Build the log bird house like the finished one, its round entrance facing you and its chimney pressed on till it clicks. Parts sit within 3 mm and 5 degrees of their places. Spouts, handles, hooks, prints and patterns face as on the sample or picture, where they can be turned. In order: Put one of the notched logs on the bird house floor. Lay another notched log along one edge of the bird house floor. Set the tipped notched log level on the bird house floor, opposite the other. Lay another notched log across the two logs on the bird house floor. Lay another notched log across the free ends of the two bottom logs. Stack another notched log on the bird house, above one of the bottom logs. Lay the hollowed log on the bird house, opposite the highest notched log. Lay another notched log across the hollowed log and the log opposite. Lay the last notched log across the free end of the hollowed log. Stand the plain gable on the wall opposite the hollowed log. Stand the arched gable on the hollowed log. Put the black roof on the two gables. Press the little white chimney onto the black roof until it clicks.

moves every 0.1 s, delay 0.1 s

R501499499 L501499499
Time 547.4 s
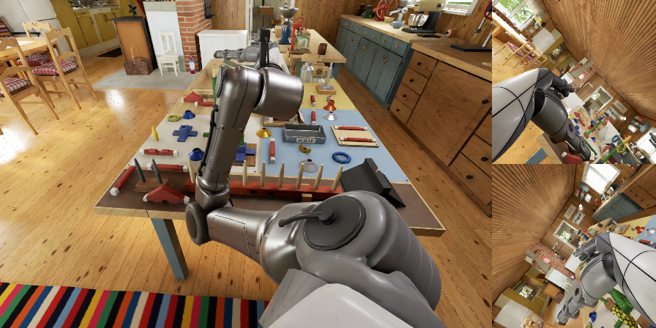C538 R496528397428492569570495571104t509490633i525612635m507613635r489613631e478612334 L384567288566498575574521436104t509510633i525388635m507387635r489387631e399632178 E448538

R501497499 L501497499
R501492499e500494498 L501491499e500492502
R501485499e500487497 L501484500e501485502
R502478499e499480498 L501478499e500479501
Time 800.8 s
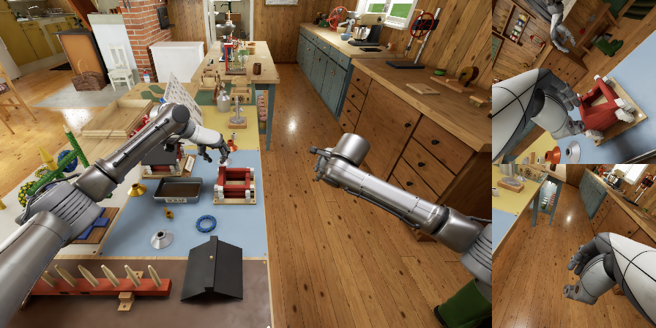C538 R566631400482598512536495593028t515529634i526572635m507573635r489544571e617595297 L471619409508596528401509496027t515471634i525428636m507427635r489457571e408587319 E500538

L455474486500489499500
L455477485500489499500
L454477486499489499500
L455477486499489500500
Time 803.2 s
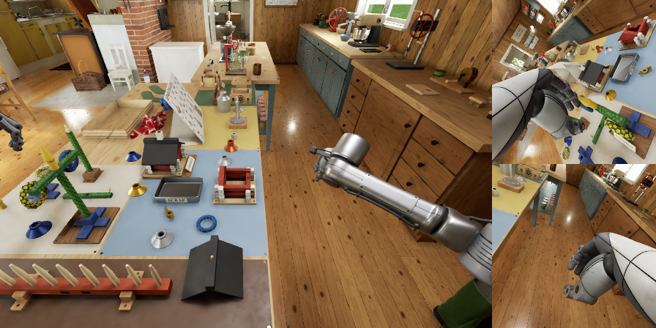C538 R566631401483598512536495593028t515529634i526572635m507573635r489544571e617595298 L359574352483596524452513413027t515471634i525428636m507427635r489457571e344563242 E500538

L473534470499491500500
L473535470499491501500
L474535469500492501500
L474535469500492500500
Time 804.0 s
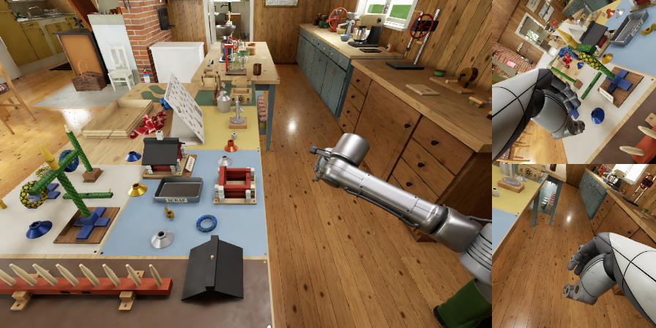C538 R566631401483598512536495593028t515529634i526572635m507573635r489544571e617595298 L334604327479596519476514404027t515471634i525428636m507427635r489457571e350589215 E500538

L474534470500491501500
L474534470500491500500
L475534471500492500500
L477535472499492500500
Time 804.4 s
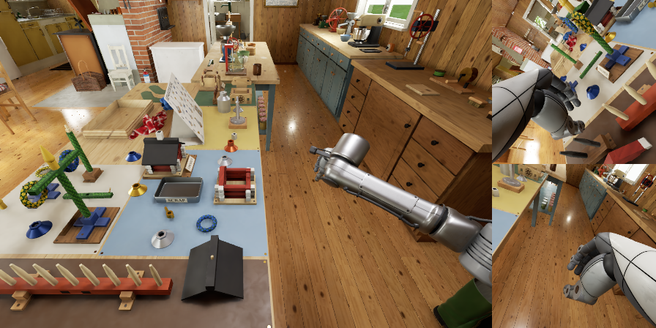C538 R566631401483598512536495593028t515529634i526572635m507573635r489544571e617595298 L322619314476596517489514402027t515471634i525428636m507427635r489457571e357598204 E500538

L481536474499493501500
L486534479500495501500
L493527488
L498518495500499500500
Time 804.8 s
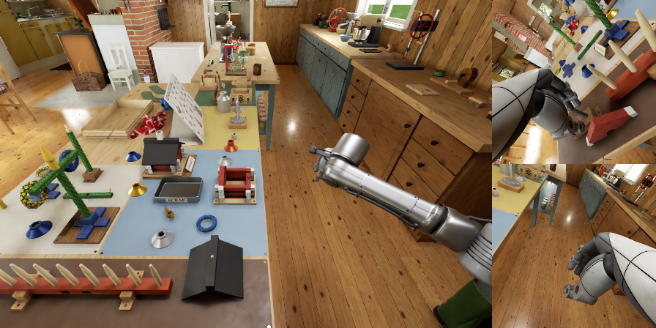C538 R566631401483598512536495593028t515529634i526572635m507573635r489544571e617595298 L314635304475596514498514401027t515471634i525428636m507427635r489457571e363605197 E500538

L500508499
hold
hold
hold
L501499499
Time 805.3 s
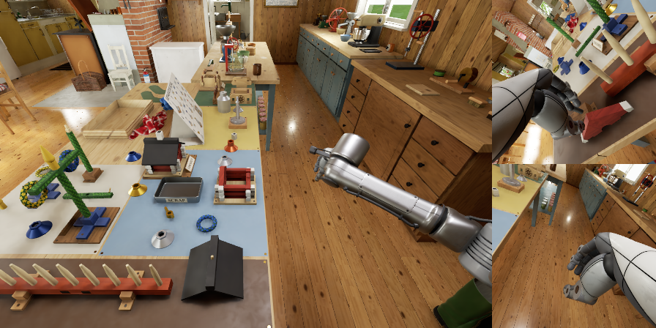C538 R566631401483598512536495593028t515529634i526572635m507573635r489544571e617595298 L313638304475596514498514401027t515471634i525428636m507427635r489457571e365607197 E500538

hold
L502499499
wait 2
L502508500500499501500
L503516500
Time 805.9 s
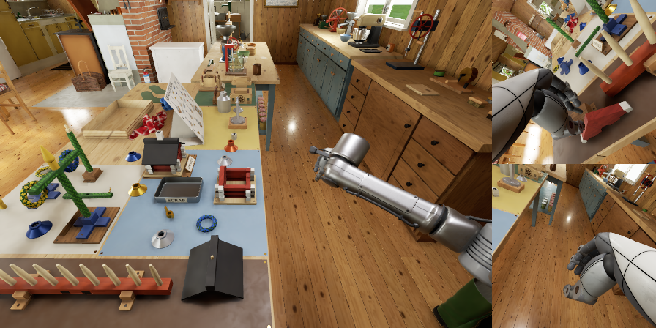C538 R566631401483598512536495593028t515529634i526572635m507573635r489544571e617595298 L313639304475596514498514401027t515471634i525428636m507427635r489457571e365607196 E500538

L502519499
L501519498
L501517499
L501514499
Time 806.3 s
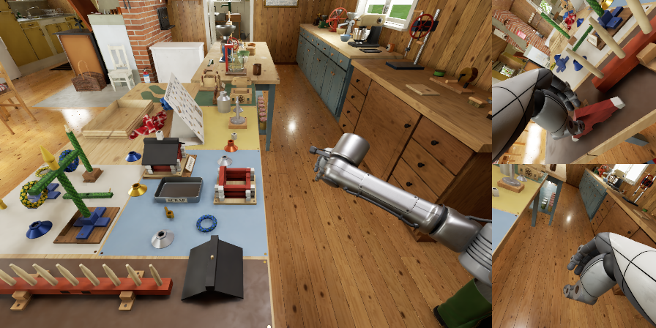C538 R566631401483598512536495593028t515529634i526572635m507573635r489544571e617595298 L314647304474596513499514401027t515471634i525428636m507427635r489457571e368611197 E500538

L501508499
hold
hold
Lt500498500i500503500m499502500
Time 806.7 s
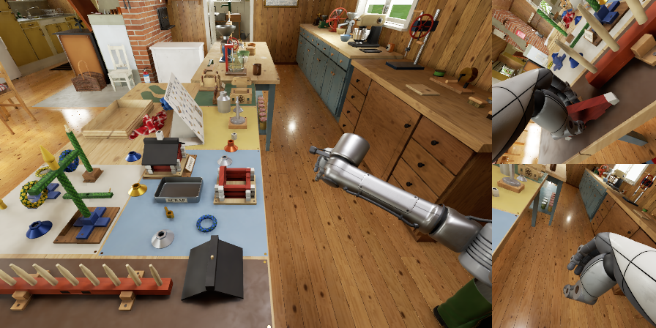C538 R566631401483598512536495593028t515529634i526572635m507573635r489544571e617595298 L314651304474596514499514401027t515471634i525428636m507427635r489457571e369613197 E500538

Lt501494500i500506500m499505500
Lm500505500
Lt501495500i500506500m500505500
Lt501495500i500506500m500505500
Lt500500499i500502500m500505500
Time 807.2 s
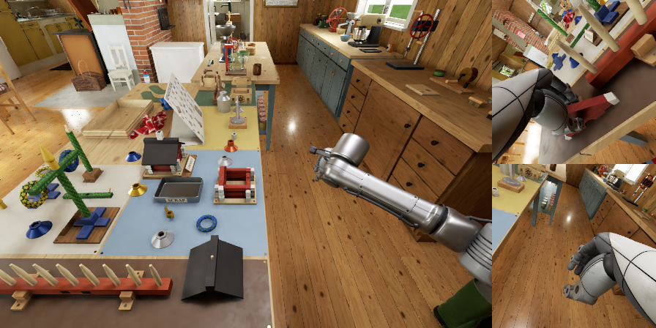C538 R566631401483598512536495593028t515529634i526572635m507573635r489544571e617595298 L314651304474596514499514401017t516466635i525434636m507432635r489457571e369613197 E500538

Lt501495499i500504499m500501500
Lt501486496i499507497m500504497r500499498
Lt502478493i498510496m500507496r500500497
Lt502477492i498511496m499509496r500500497
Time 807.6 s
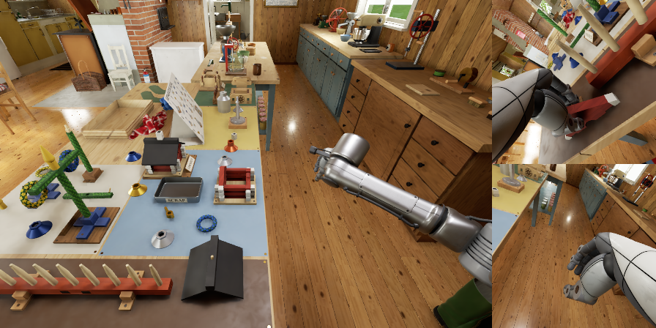C538 R566631401483598512536495593028t515529634i526572635m507573635r489544571e617595298 L314651304474596514499514401014t516466635i526436636m507434635r489457571e369613197 E500538

Lt502477492m499509496r500500497
Lt502478492i498512496r500500497
Lt502478492r500500497
Lt502478492r500499497
